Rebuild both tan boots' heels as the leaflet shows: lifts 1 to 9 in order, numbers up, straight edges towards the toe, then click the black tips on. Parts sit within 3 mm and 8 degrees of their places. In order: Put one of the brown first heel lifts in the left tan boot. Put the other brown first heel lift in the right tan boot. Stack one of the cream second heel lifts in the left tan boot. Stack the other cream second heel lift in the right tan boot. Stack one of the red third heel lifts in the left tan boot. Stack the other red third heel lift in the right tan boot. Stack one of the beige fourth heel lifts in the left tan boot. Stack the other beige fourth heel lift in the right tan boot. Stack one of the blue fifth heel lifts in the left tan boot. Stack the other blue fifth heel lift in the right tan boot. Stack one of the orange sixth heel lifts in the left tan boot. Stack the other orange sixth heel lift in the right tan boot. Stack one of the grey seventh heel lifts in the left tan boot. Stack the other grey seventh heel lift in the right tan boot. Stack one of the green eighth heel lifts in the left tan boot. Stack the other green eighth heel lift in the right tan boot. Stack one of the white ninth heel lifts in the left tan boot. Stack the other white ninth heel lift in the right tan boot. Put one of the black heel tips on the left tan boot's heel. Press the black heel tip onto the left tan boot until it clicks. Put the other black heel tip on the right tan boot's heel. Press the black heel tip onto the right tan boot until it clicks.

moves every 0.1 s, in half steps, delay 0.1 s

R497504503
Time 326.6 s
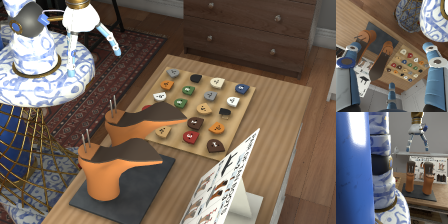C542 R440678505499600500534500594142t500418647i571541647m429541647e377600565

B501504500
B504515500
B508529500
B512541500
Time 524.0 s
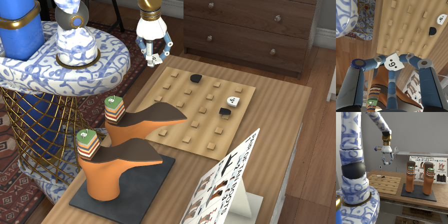C542 R481709545500600501573501432035t500476646i523513646m478512646e415615593

R442464388496578501500e639528521
R435478390496564501500e639536496
R426498396497544501500e623540465
R423514405497526501500e598540443
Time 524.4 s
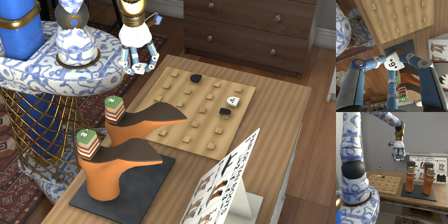C542 R470701521501600501525501403035t500476646i523513646m478512646e430618595

R432522427497512501500e573538443
R446526447e556532450
R463524468e546526461
R476518483498500499500e539522473
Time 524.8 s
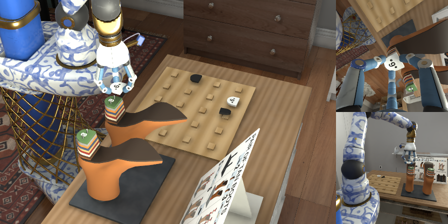C542 R455706504500600501512501401035t500476646i523513646m478512646e440623584

R487510493
R492506497
hold
hold
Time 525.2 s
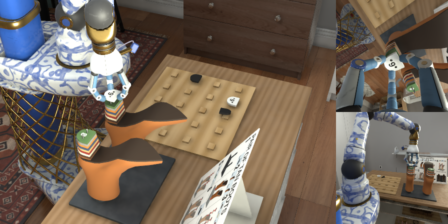C542 R453708502500600501512501401035t500476646i523513646m478512646e441623582

Ri482488491
hold
hold
R497502503
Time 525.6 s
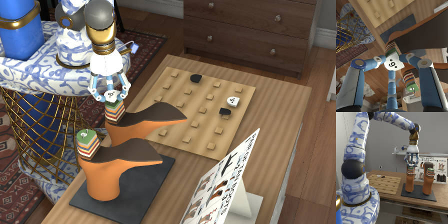C542 R453708502500600500512500401035t500476646i524513646m478512646e441623582

R497504503
R497506503
R497506501
R497506501
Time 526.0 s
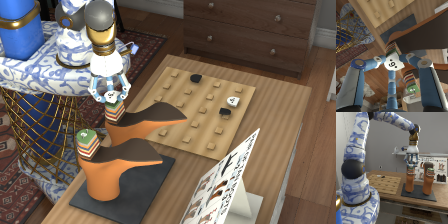C542 R453709502500600500512500401035t500476646i524513646m478512646e441623582

R497506501
hold
R497502503
hold
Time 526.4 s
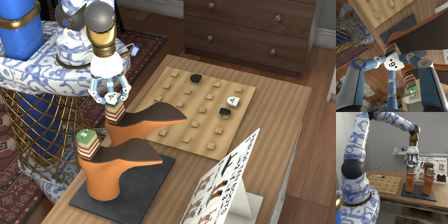C542 R453710502500600500512500401035t500476646i524513646m478512646e442624582

hold
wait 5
R497508503
R497514503
R497512501
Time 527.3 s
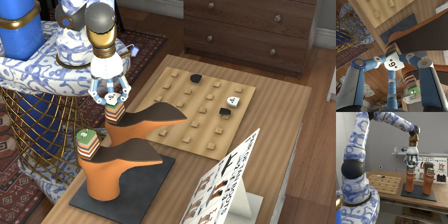C542 R453712502500600500512500401035t500476646i524513646m478512646e442624582

R497504501
hold
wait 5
Rt500512495i484491493m514492494
R497500501t500505498i493496498m506496498
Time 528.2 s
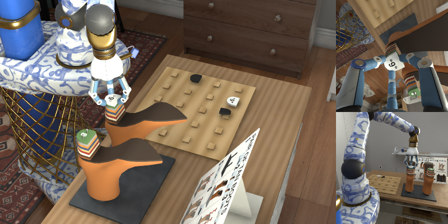C542 R453712502500600500512500401035t500476646i524513646m478512646e442624582

Rt500499500i500500501m500501500
Rt500499500i501500500m499501500
Rt500499500i501501500m499501500
R497496503t500498500i502501499m499501500
R499476504t500495500i504502500m496502500
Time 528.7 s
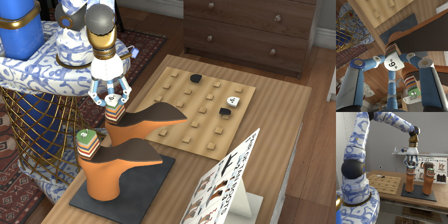C542 R453712502500600500512500401039t500474646i526514647m476514646e442624582

R504454506t500495500m496502500
R526444516t500496500i502502500
R553446529i500501500m498501500
R586468545
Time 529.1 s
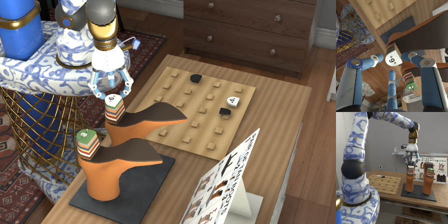C542 R456704503500600500512500401048t500469646i529516647m473516646e440622584

R605496558e564528522
R615520566
R612534567
R607544565
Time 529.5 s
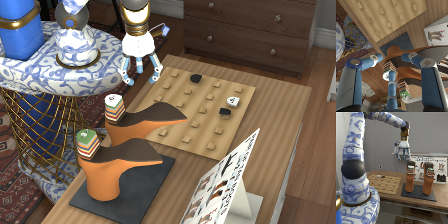C542 R480703516500600500512500401049t500468646i529516647m472516646e446624593

R606552567
R601554569
R598558570e588560520
R596562570
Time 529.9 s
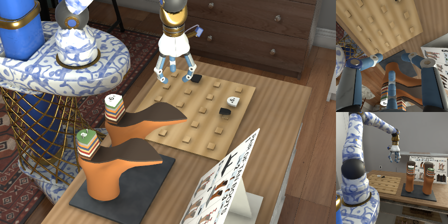C542 R500713528499600500512500401049t500468646i529516647m472516646e454628598

R594566571
R588568569
R587570571
R586576570
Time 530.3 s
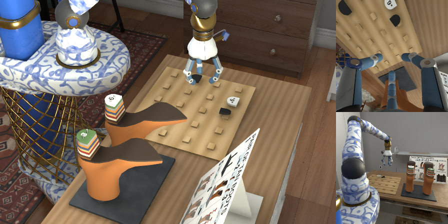C542 R524728545499600500512500401049t500468646i528516647m472516646e468640605

R583580571
R575582569e571600508
R570586567
R554580553
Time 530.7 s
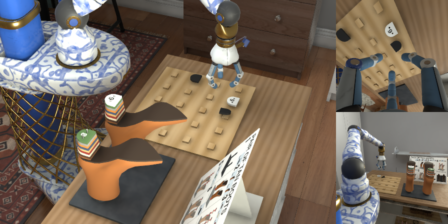C542 R541746560499600500512500401049t500468646i528516647m472516646e478655611

R536566536
R521546520
R509532510
R499518502
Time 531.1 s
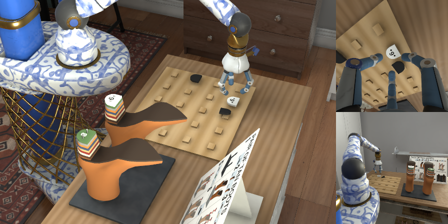C542 R549759567500600500512500401049t500468646i528516647m472516646e483662612

R497510501
hold
hold
hold
